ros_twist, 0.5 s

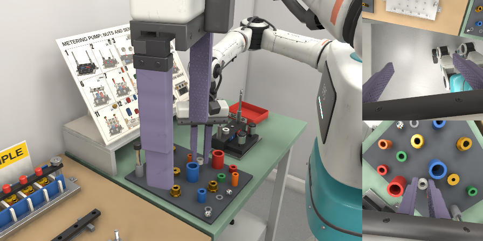R 408 -91 50, 1 0 -100, 92 39 1, 21. L 330 320 366, 0 0 -100, 0 -100 0, 128. Base. Camera 240 609 549, 27 -84 -47, -95 -31 0

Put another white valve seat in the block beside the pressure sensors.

right_twist: {linear: {x: -0.117, y: -0.099, z: 0.101}, angular: {x: 0.01, y: 0.01, z: -0.39}}
right_gripper: {position: 0.000}
left_twist: {linear: {x: 0.000, y: 0.000, z: 0.000}, angular: {x: 0.00, y: 0.00, z: 0.00}}
left_gripper: {position: 0.128}
cmd_vel: {linear: {x: 0.000, y: 0.000}, angular: {z: 0.000}}
